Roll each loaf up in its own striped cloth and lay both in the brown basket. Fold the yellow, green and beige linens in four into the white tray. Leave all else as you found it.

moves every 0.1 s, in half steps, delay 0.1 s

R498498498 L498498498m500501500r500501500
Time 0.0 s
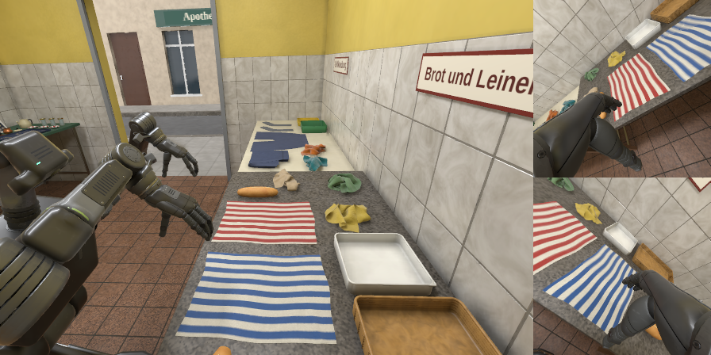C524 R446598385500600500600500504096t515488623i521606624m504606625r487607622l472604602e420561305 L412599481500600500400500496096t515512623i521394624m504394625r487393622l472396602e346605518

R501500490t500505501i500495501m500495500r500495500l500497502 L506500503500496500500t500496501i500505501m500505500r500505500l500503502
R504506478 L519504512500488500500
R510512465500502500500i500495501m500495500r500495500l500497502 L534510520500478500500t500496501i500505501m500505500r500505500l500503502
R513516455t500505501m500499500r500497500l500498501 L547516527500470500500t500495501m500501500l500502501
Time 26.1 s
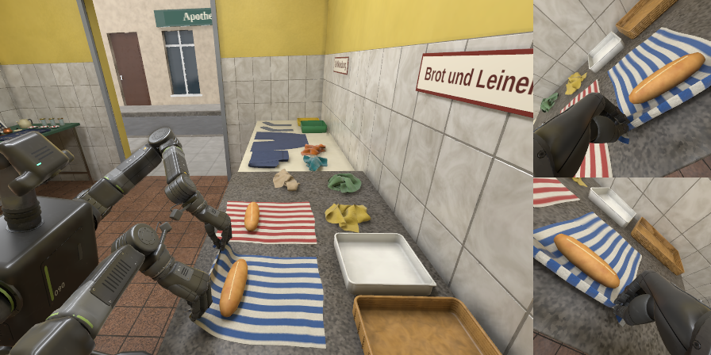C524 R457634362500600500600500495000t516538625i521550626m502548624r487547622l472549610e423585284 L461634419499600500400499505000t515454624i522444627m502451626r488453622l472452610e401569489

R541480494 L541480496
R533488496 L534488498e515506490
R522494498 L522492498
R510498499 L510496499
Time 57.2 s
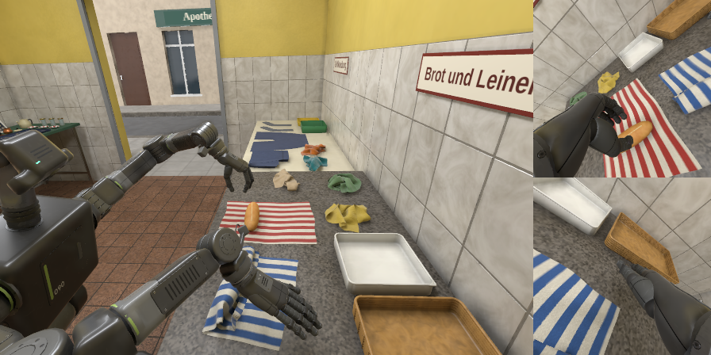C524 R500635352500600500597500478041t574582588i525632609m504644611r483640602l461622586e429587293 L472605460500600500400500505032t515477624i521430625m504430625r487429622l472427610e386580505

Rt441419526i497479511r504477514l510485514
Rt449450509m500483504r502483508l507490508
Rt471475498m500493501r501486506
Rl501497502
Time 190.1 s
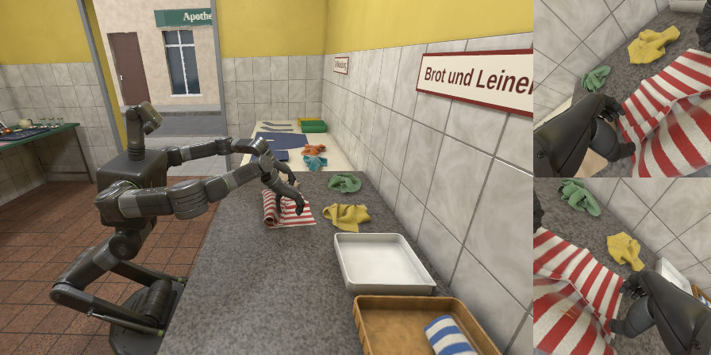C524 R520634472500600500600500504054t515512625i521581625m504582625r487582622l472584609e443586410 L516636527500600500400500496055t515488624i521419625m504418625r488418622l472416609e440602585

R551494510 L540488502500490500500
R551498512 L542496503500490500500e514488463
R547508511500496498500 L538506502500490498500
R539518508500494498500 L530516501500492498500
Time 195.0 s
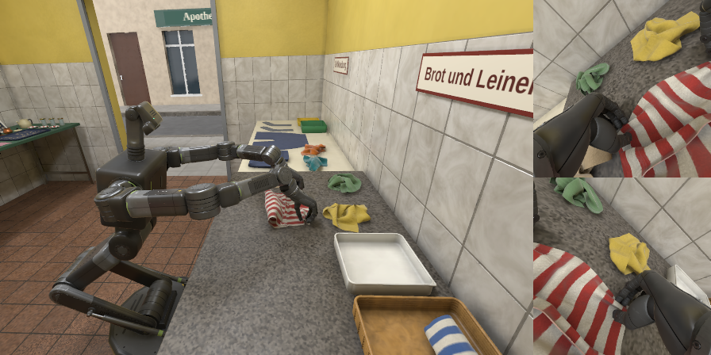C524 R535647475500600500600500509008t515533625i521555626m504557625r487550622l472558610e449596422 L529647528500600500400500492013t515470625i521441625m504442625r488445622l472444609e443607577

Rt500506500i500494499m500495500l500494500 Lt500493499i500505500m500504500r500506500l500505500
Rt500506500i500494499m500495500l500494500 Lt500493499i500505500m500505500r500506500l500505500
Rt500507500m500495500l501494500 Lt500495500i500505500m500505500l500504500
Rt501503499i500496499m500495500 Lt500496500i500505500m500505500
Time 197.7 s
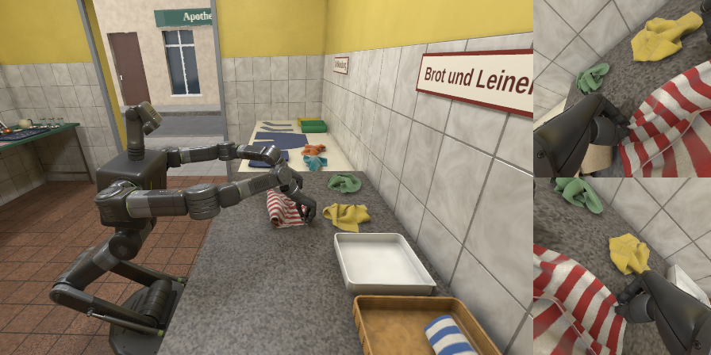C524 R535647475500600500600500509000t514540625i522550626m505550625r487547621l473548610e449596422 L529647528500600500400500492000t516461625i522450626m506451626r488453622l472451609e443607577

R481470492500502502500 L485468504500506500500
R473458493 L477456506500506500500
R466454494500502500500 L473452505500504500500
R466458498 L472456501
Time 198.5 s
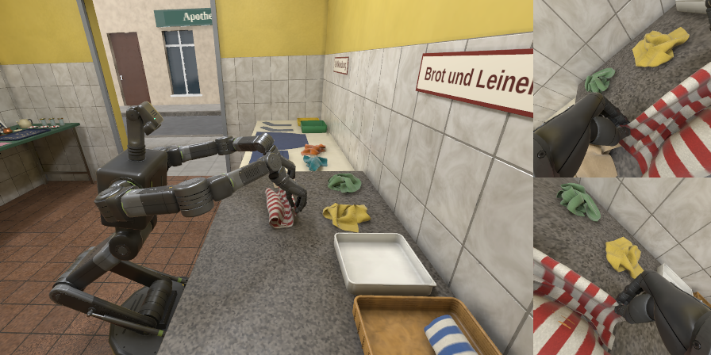C524 R523633473500600500600500508000t514540625i522550626m505550625r487547621l473548610e444587412 L518632529500600500400500496000t516461625i522450626m506451626r488453622l472451609e440601585

R454478497 L454480499e487490523
R452484499 L452486497
R452488499 L452488499
R450494499 L450494499
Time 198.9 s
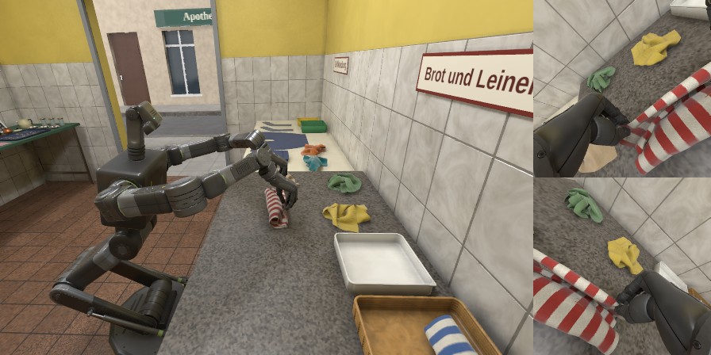C524 R513629473500600500600500508000t514540625i522550626m505550625r487547621l473548610e441584406 L508629529500600500400500496000t516461625i522450626m506451626r488453622l472451609e437599590

R450502499 L452502499
R450508499 L452510499
R454514499 L454516499
R454518497 L456518499
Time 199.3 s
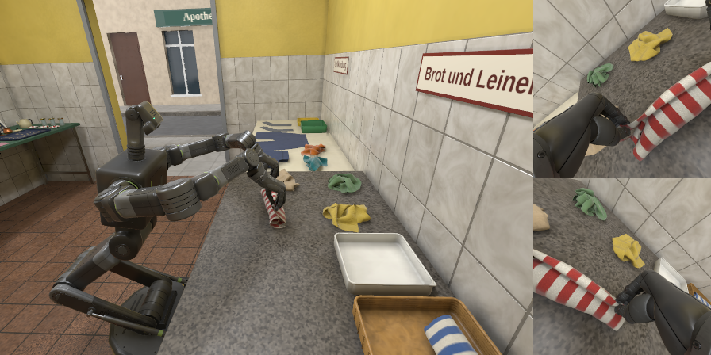C524 R503631472500600500600500508000t514540625i522550626m505550625r487547621l473548610e438583401 L498631528500600500400500496000t516461625i522450626m506451626r488453622l472451609e434601595

R456522499 L456522499
R458524499 L458524497
R458526499 L458526499e490508515
R460528498 L462528500e490508515
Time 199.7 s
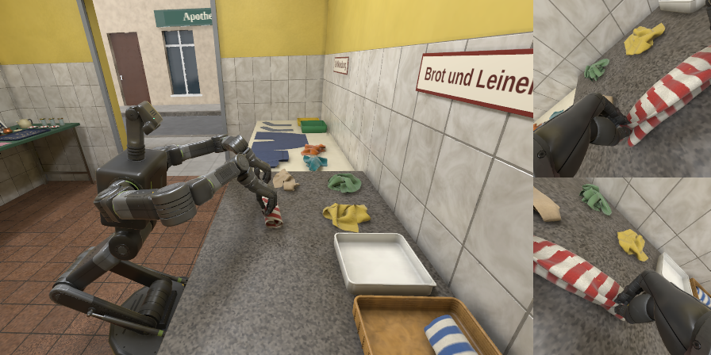C524 R494636472500600500600500508000t514540625i522550626m505550625r487547621l473548610e436585397 L489636528500600500400500496000t516461625i522450626m506451626r488453622l472451609e432603598

R464528498 L466526500
R470526499 L470526499
R478522500e498504496 L476522499
R484518500e498502496 L484516500
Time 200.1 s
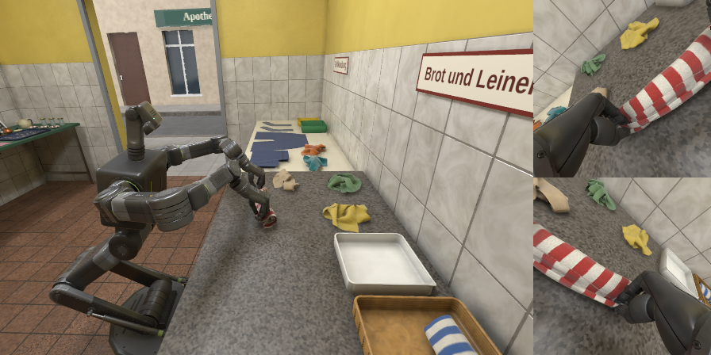C524 R488642471499600500600501508000t514540625i522550626m505550625r487547621l473548610e435587395 L483642528500600500400500496000t516461625i522450626m506451626r488453622l472451609e431606600

L492506501
R494502499
hold
R498498500
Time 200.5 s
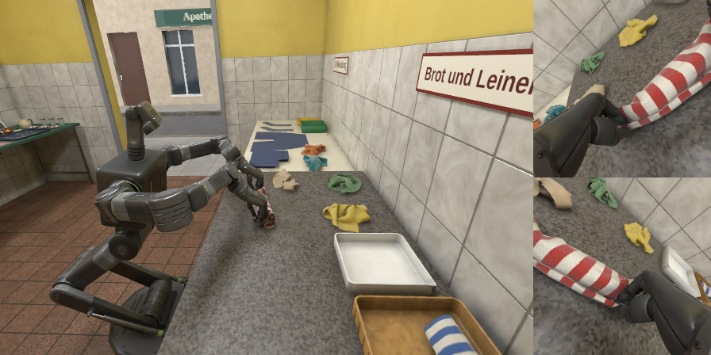C524 R487643471499600500600501508000t514540625i522550626m505550625r487547621l473548610e435587395 L482643528500600500400500496000t516461625i522450626m506451626r488453622l472451609e430606601

hold
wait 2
R494500499t505534483i497481491m499492495r500501500l499502500 L494502499t504466483i497519491m499509495r499499500l500499500
R490504499t503516492i499497498m499502498r500509501l498509501 L490504499t502483492i498504497m499498498r499492500l497492501
R490506499t502493498i499513500m499515500r500515501l498517501 L488506501t500506498i499488500m499485500r499482501l499483501
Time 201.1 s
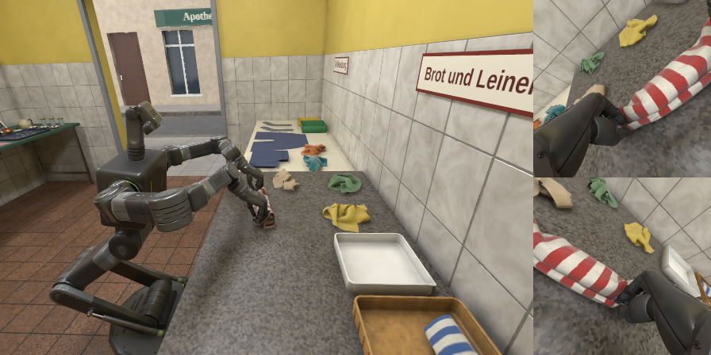C524 R486644471499600500600501508000t514540625i522550626m504551625r487548621l472549610e435587394 L482644528500600500400500496000t515460625i522449626m504452625r487452622l472450609e430606601

R490506499t502483500i499518501m500519501r499524502l500518500 L488504501t500517499i500481499m500480501r500481500l500481500
R488504501t502479501i499519499m500516500r500516500l501513499 L488506499t500521501i500483499m501484500r501488500l501487499
R490504501t500486501i500516498m500508500r501508499 L490506499t500514501m500490500r501492499l501493499
R494502499t500495500i500511498l501505499 Lt500504501l501496499
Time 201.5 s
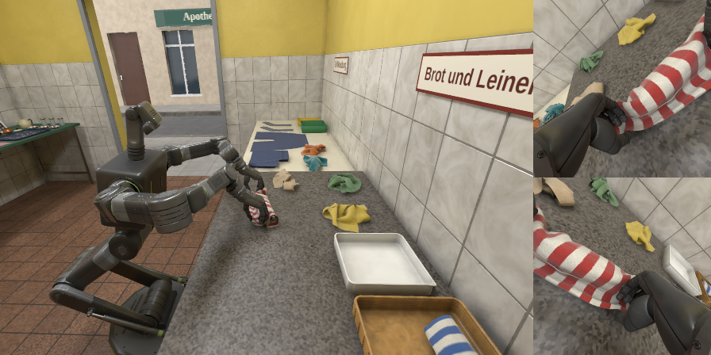C524 R484645472499600500600501508029t515525624i521568625m504570625r487570623l472569610e435587394 L480645528500600500400500496029t515476624i521431625m504433625r487433622l471431610e430607602

Li500499501m500498500l501497500
Rt500501500 Lt500499500i500499501
Ri500500501
R498498500i500498501
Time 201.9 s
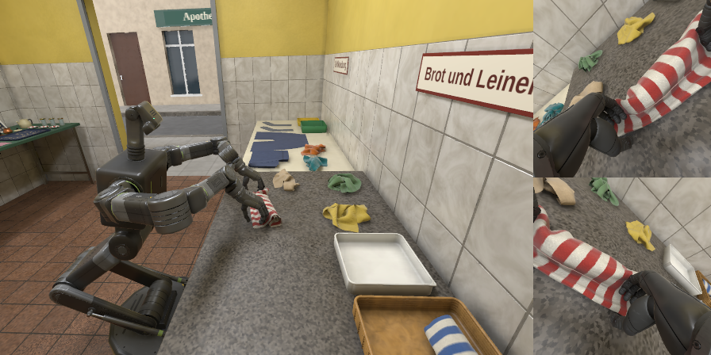C524 R484645471499600500600501508036t515523624i521577624m504571625r488570622l473573609e435587394 L480645528500600500400500496032t515477624i521429625m504430625r488429622l472427609e430607602

R494498499t500494500i500504500m500506500r500507500l500507500 L494498499
R484500500t500488500i500508500m500511500r500512500l500512500 L480500500
R470500499t500484500i500512500m500516500r500516500l500516500 L464500500i500501500
R456500499500502498500t500482500i500514501m500517500r500516500l500513499 L446498498i500501500
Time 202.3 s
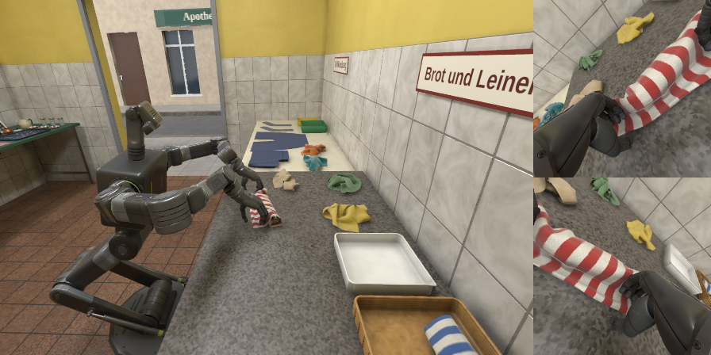C524 R481646471499600500600501508055t515513624i521584625m504581625r488582622l473585609e434588393 L476646528500600500400500496032t515477624i521429625m504430625r488429622l472427609e429608603

R446498498t500482500i500515500m500518500r500517499l500512497 L434494499
R444496498i500511500r500513500l500510496 L435484505e488488515
R448490498 L444472512e486478517
R460474502 L462454518
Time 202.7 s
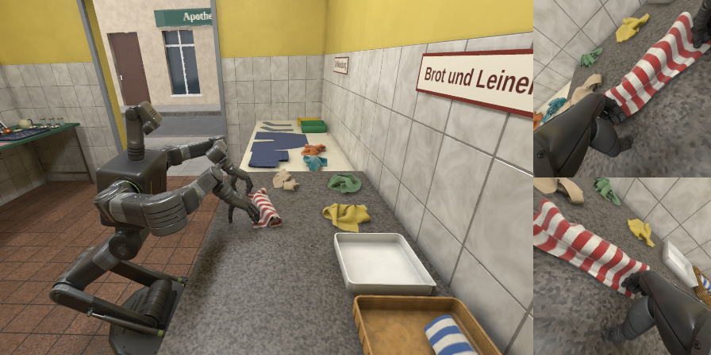C524 R470645471500600500600500507089t515495624i521599625m504599625r488600622l473599605e432587391 L463643529500600500400500496032t515477624i521430625m504430625r488429622l472427609e426605606

R475458503500498500500 L477442524
R489448507 L488438533
R495446510500498502500e493466509 L492442539
R498446516500498502500 L497450548
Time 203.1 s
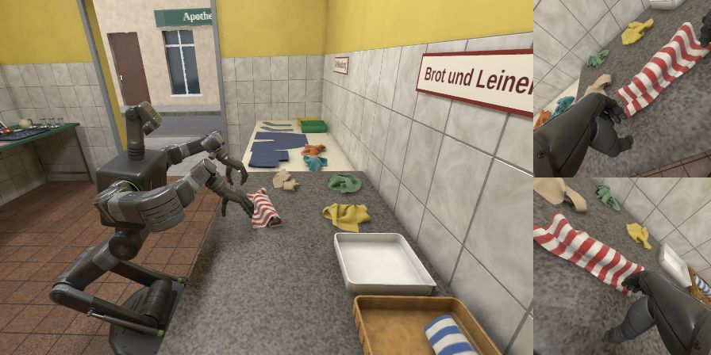C524 R467636472500600500600500508090t515495624i521599625m504599625r488600622l472600605e431581391 L460631535500600500400500496032t515477624i521430625m504430625r488429622l472427609e421600610

R504448523 L500458556
R515460530500498500500 L503468561
R526468535 L507470563
R534478538500498500500 L509476565
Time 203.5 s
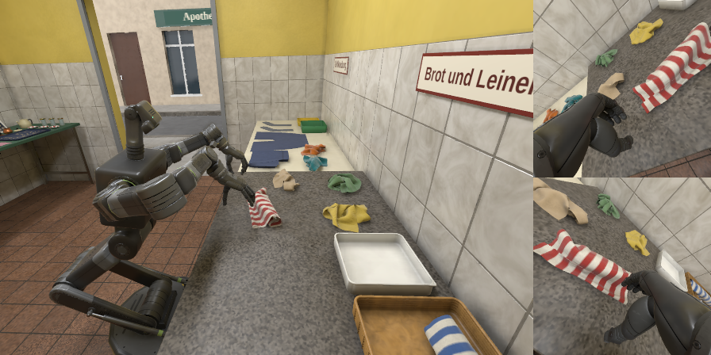C524 R470627478500600500600500509090t515495624i521599625m504599625r488600622l472600605e433576397 L460623548500600500400500496032t515477624i521430625m504430625r488429622l472427609e411599618

R534484538 L509480565
R533488534 L510486559
R529492529 L510490553
R522496522500498498500 L508496539
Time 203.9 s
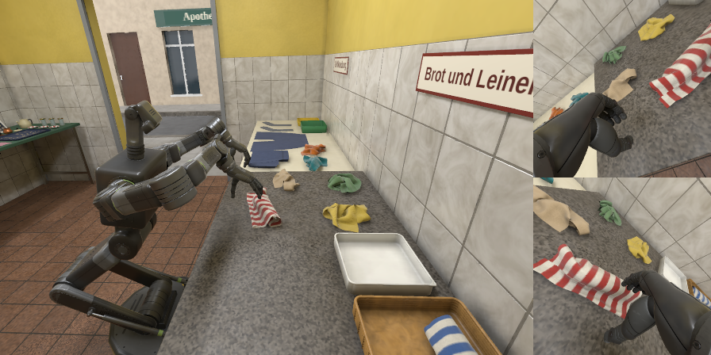C524 R477624486499600500600501510090t515495624i521599625m504599625r488600622l472600605e437575405 L463620561500600500400500496032t515477624i521430625m504430625r488429622l472427609e401600624

R516496516 L505496527
L503496512
hold
L498498498
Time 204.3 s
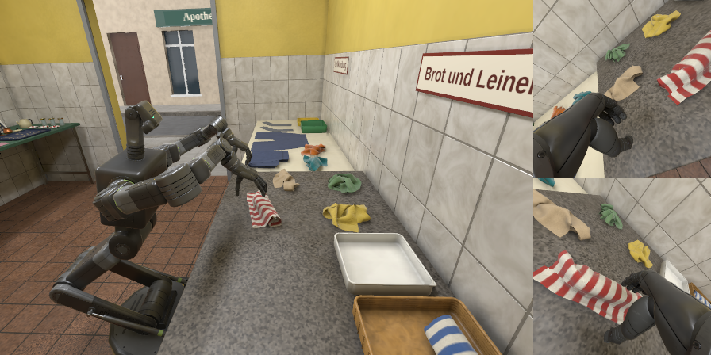C524 R479624488500600500599500511090t515495624i521599625m504599625r488600622l472600605e438575407 L464620565500600500400500496032t515477624i521430625m504430625r488429622l472427609e398601625

hold
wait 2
L498498496
hold
hold
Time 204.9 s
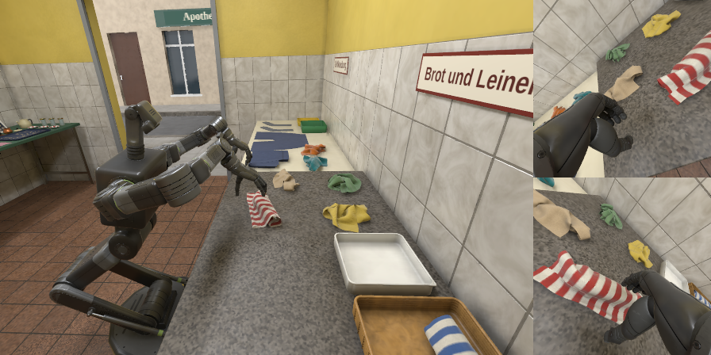C524 R479624488500600500599500511090t515495624i521599625m504599625r488600622l472600605e438575407 L464620565500600500400500496032t515477624i521430625m504430625r488429622l472427609e399601625

R500498500
R509500507500500502500
R520500516502498504500
R533504526501496506500
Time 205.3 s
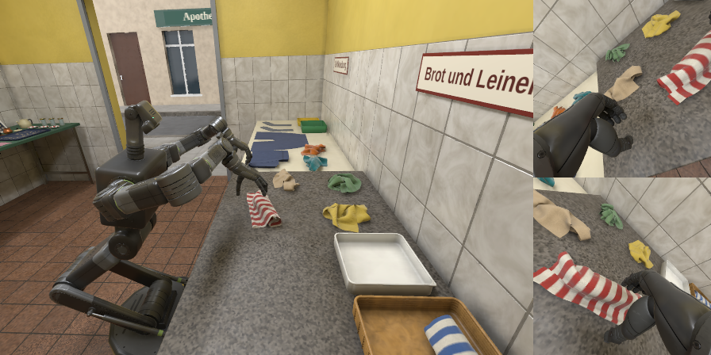C524 R481624490499600500599501511090t515495624i521599625m504599625r488600622l472600605e439576409 L464620565500600500400500496032t515477624i521430625m504430625r488429622l472427609e399601625

R541508533499496508500
R542516535499496510500
R541522533499494510500
R533534526499494510500
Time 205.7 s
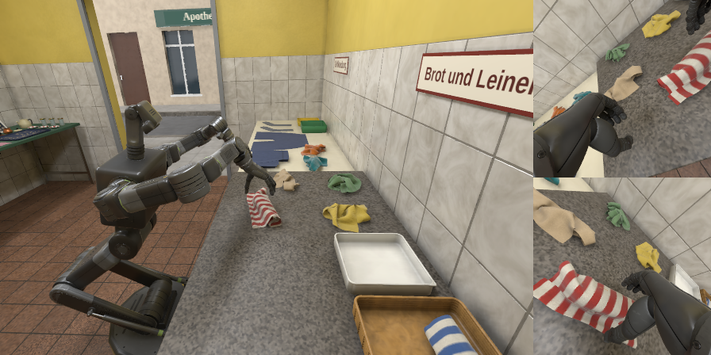C524 R490628498491600499598509515090t515495624i521599625m504599625r488600622l472600605e444579419 L464621565500600500400500496032t515477624i521430625m504430625r488429622l472427609e399601625

R526544517499496508500
R515552508500498504500
R506554503502498502500
R500544500
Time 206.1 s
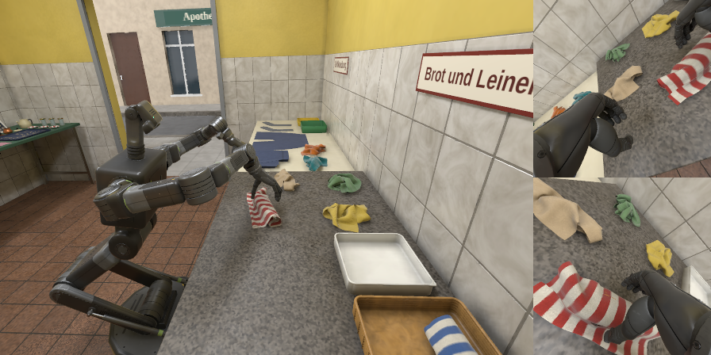C524 R494639500486599498598514517090t515495624i521599625m504599625r488600622l472600605e447585423 L464620565500600500400500496032t515477624i521430625m504430625r488429622l472427609e399601625

R498528498500500500500
R498514498 L498496498
hold
hold
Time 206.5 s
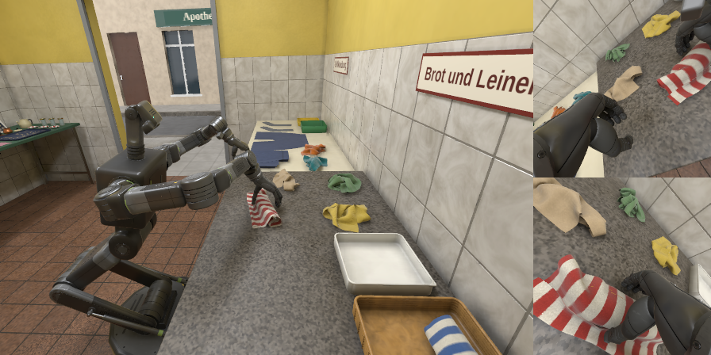C524 R494643500486599498597514517090t515495624i521599625m504599625r488600622l472600605e447588423 L464620565500600500400500496032t515477624i521430625m504430625r488429622l472427609e399601625

hold
hold
hold
R498496496
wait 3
Rt500506500i500494500m500495500r500496500l500496502
hold
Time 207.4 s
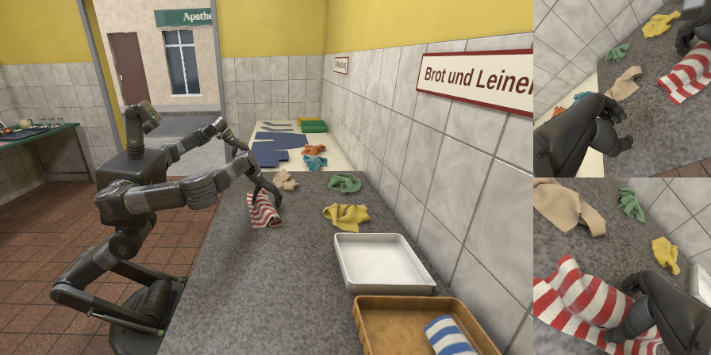C524 R494643500486599498598514517087t515496624i521598625m504598625r488599622l472599605e447587422 L464620565500600500400500496032t515477624i521430625m504430625r488429622l472427609e399601625

Rt500506500i500495500m500495500l500496502
Rt500506500i500495500m500495500r500496500l500496502
Rt499506500i500494500m500495500l500496502
Rt499506500i500494500m500495500r500496500l500496502
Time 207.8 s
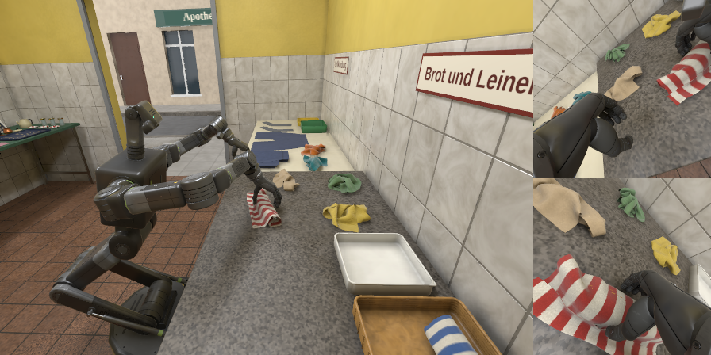C524 R494643500486599498598514517072t515504624i521590625m504591625r488594622l472593608e447587422 L464620565500600500400500496032t515477624i521430625m504430625r488429622l472427609e399601625

Rt500506500i500494500m500495500r500496500l500496501
Rt500505500i500494500m500495500r500496500l500495501
Rt500505500i500495500m500495500r500496500l500494500
Rt500505500i500495500m500495500r500496500l500494500
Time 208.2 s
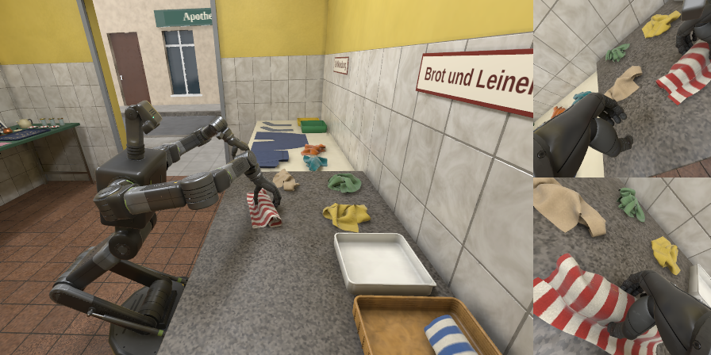C524 R494643500486599498598514517062t515508624i521584625m504586625r488589622l473586609e447588422 L464620565500600500400500496032t515477624i521430625m504430625r488429622l472427609e399601625

Ri500495500m500495500r500496500l500495500
Rt500501500i500495500m500495500r500496500l500494500
Rt500501500i500495500m500495500r500496500l500494500
Rt500501500i500495500m500495500r500495500l500495500
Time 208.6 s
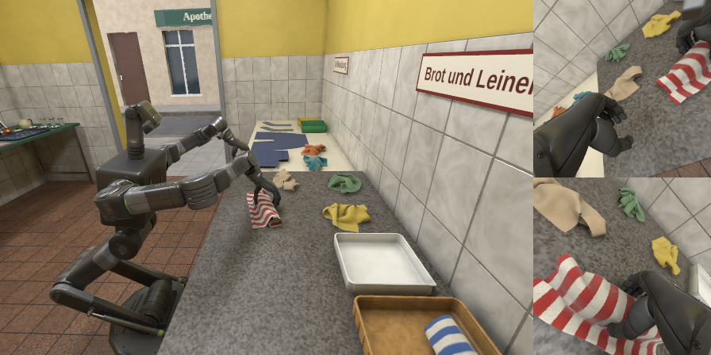C524 R494643500486599498598514517062t515505624i521582625m504583626r488585622l473579609e447588422 L464620565500600500400500496032t515477624i521430625m504430625r488429622l472427609e399601625

Ri500495500m500495500l500495500
Rt500502500i500495500m500494500r500495500l500494500
Ri500495500r500495500
Ri500495500m500494500r500495500l500495500
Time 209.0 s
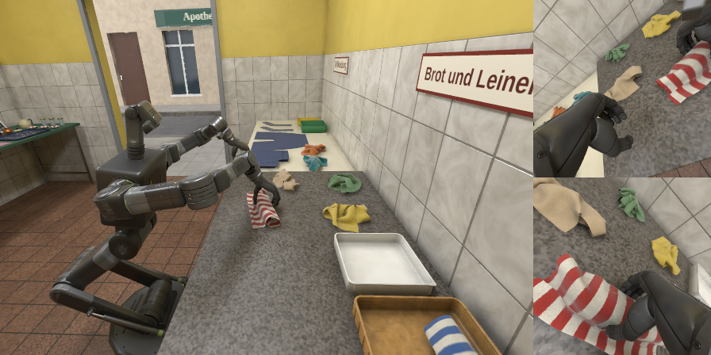C524 R494643500486599498597514517061t516502624i521578626m504579626r488580622l472573609e447588422 L464620565500600500400500496032t515477624i521430625m504430625r488429622l472427609e399601625

Rt499504501i500494500m500494500r500495500l500495500
Rt498504500m500493499r500494499l500495500
Rt498503501i500494500m501493499r500494499l500495500
Rt499503501i500493500m501493499r500494500l500495500
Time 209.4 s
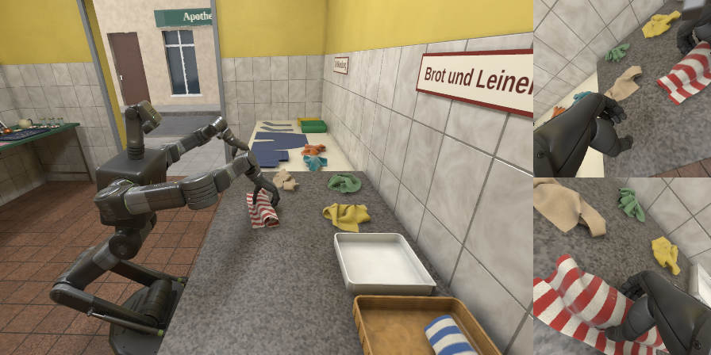C524 R494643500486599498598514517061t516499624i521575626m504575626r488576622l472568609e447587422 L464620565500600500400500496032t515477624i521430625m504430625r488429622l472427609e399601625

Rt499503500m500493499r500495500l500495500
Rt499502500i500492499m500493499r500495500l500495500
Ri500492499m500493499r500494500l500495500
Ri500496499l500494500
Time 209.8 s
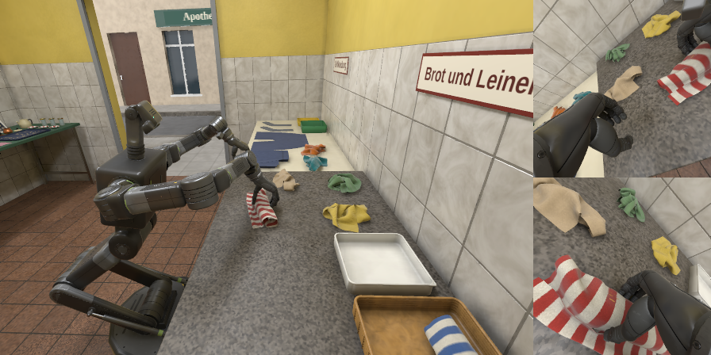C524 R494643500486599498598514517061t517495624i521571626m504571626r488571622l472563609e447587422 L464620565500600500400500496032t515477624i521430625m504430625r488429622l472427609e399601625

Rt498503500m500493499r500494500l501494500
Rm500493499r500493499l501494500
Rt498507501i500496499m500497499r500493499l501504500
Rt497512502i500494499m501497498
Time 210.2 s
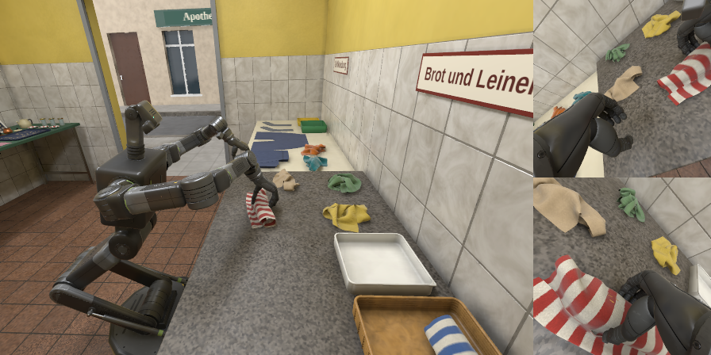C524 R494643500486599498597514517060t518493624i521569625m503568626r487567622l472558610e447587422 L464620565500600500400500496032t515477624i521430625m504430625r488429622l472427609e399601625

Rt497514502i500493499m501497498r500497499
Rr501497499
hold
hold
Rr500497499
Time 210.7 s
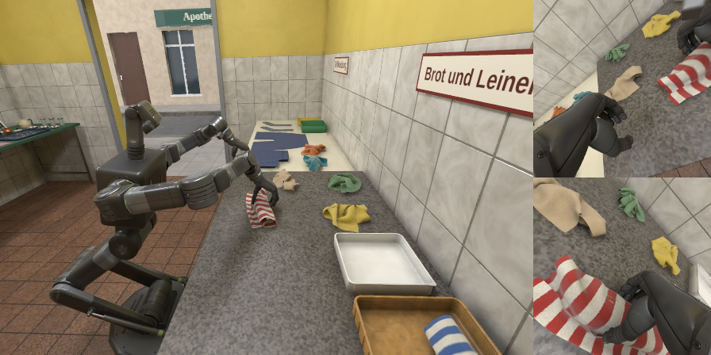C524 R494643500486599498597514517060t517493624i521568626m504568626r487567622l473564610e447587423 L464620565500600500400500496032t515477624i521430625m504430625r488429622l472427609e399601625

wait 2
R498482498
R498466498
R498446498e494472503
R498434496500502498500e491464505
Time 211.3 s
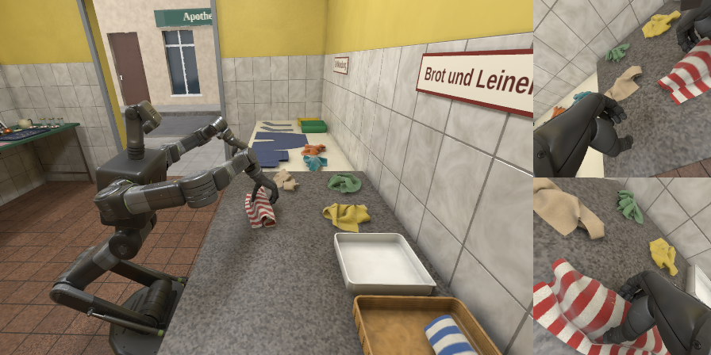C524 R494637500486599498598514517060t517493624i521568626m504568625r487567622l473564610e446584423 L464620565500600500400500496032t515477624i521430625m504430625r488429622l472427609e399601625

R502434482500504496500 Le500498500
R506440466500506496500
R509450453501506494500
R512458447500506496500
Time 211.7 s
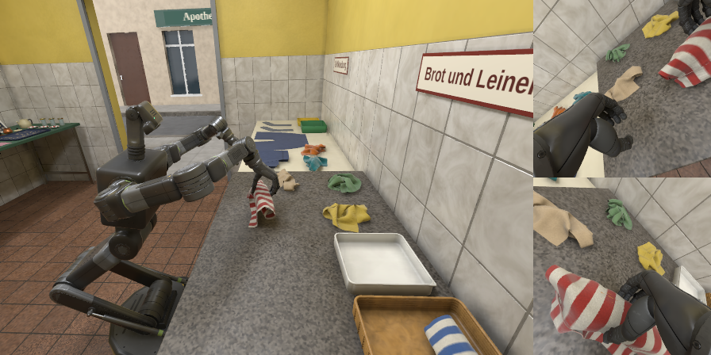C524 R496625494489599499599511513060t517493624i521568626m504568625r487567622l473564610e444578419 L464620565500600500400500496032t515477624i521430625m504430625r488429622l472427609e399601625

R514464443500506496500
R514466441500506496500
R511470439501506494500
R511472439501506494500
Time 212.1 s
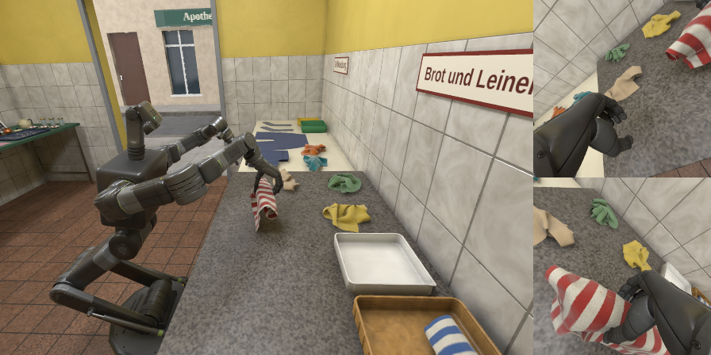C524 R499618482493600500599507509060t517493624i521568626m504568625r487567622l473564610e440577410 L464620565500600500400500496032t515477624i521430625m504430625r488429622l472427609e399601625

R511474437498506496500
R509476437498506496500
R509476435500506496500
R509478435500506496500r500498499
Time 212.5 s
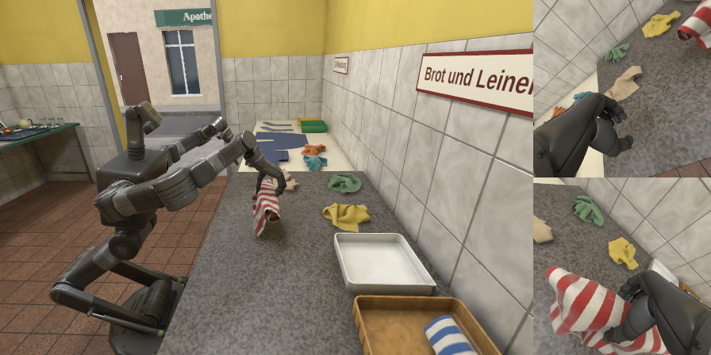C524 R502614469496600500600504505046t515503625i521563625m504566625r488564621l473564610e436577402 L464620565500600500400500496032t515477624i521430625m504430625r488429622l472427609e399601625

R509482435500506496500t500505500i500498499m500498500r500499500l500499500
R509486435500506496500t500503500i500498500m500497500l500498500
R506492448t500499499i500498501m500497501r500496500l500494500
R503496474t500502499m500496501r500496500l500494500
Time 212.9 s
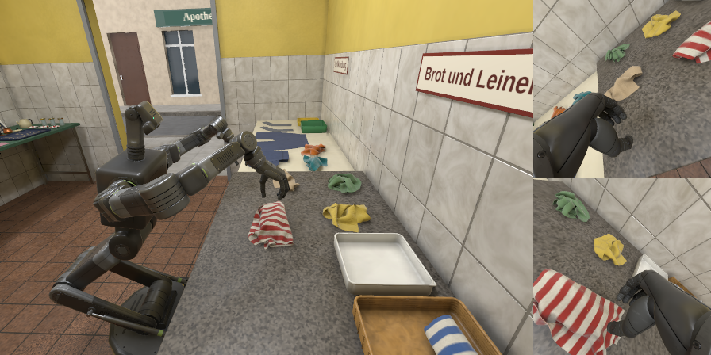C524 R505611456498600500600501501039t515508625i521561625m504563625r487563621l473561610e432578395 L464620565500600500400500496032t515477624i521430625m504430625r488429622l472427609e399601625

R498498496t500504499i500497500m500496500r500495500l500494500
Rt500509500i500495500m500495500r500496500l500494499
Rt500510500m500495500r500495500
Rt500510500i500496500m500495500r500495500l500498500
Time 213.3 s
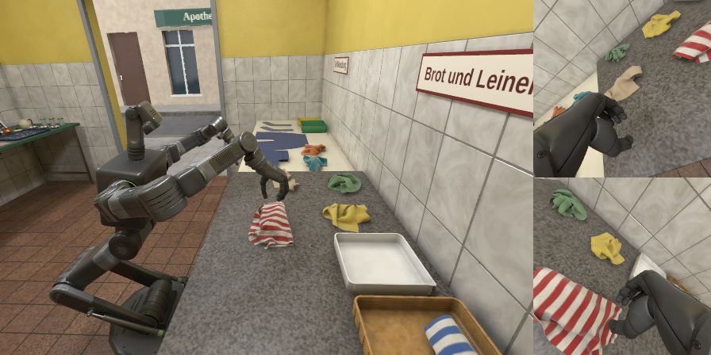C524 R505611456498600500600502501026t515515625i521556625m504558626r487557621l473553609e432578394 L464620565500600500400500496032t515477624i521430625m504430625r488429622l472427609e399601625

Rt500510500i500495500m500495500r500495500
Rt500509500i500495500m500495500r500496500
Rt500508500m500496500
Rt500509500
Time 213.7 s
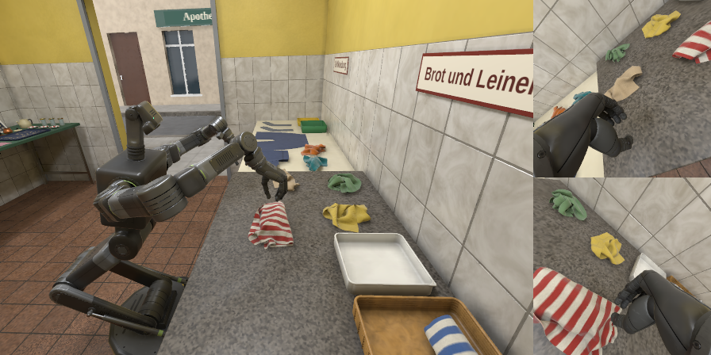C524 R505611456498600500600502501010t516526625i521551625m504552626r487552621l473553609e432578394 L464620565500600500400500496032t515477624i521430625m504430625r488429622l472427609e399601625

Rt499508500
Rt499507500i500502500m499504500r500504500l500503500
R498500500t500499500i500513501m500512500r501508499l500510500 L506494499500504498500
R500502504t500491499i500518500m500518500r500513500l500517500 L516490500498508496500
